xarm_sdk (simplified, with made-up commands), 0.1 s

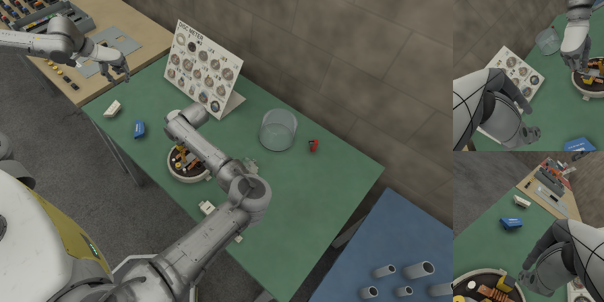R 568 207 153, 0 4 -100, 6 100 4, 0, tips 17 42 132, 18 60 133, 7 47 77, -11 44 69. L 526 440 314, 0 0 -100, -87 50 0, 12, tips 15 -31 134, 16 -71 135, 7 -47 80, -11 -43 71. Base. Camera 230 -372 1044, 39 36 -84, 68 -73 1
right.set_servo_cartesian([568.2, 207.4, 153.2, 177.8, 0.1, 176.8])
right.set_gripper_position(0)
right.move_thumb(17.3, 41.7, 132.2)
right.move_index(18.0, 59.6, 133.0)
right.move_middle(6.8, 47.2, 77.4)
right.move_ring(-10.6, 43.8, 68.5)
left.set_servo_cartesian([525.7, 440.5, 314.2, 179.9, 0.0, -120.0])
left.set_gripper_position(97)
left.move_thumb(15.4, -31.0, 134.0)
left.move_index(16.4, -71.2, 135.5)
left.move_middle(6.6, -46.9, 79.8)
left.move_ring(-10.7, -43.2, 70.8)
base.move(0.0, 0.0, 0.0)

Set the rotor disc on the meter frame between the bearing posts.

right.set_servo_cartesian([568.2, 207.4, 152.9, 177.8, 0.1, 176.8])
right.move_thumb(16.2, 42.1, 132.2)
right.move_index(17.5, 59.8, 133.0)
right.move_middle(6.8, 47.2, 78.1)
right.move_ring(-10.6, 43.7, 68.8)
left.set_servo_cartesian([525.7, 440.4, 314.3, 179.9, 0.0, -120.0])
left.move_thumb(15.1, -31.5, 133.9)
left.move_index(16.2, -70.7, 135.4)
left.move_middle(6.5, -47.0, 80.0)
left.move_ring(-10.7, -43.1, 70.8)
base.move(0.1, -0.1, 0.0)
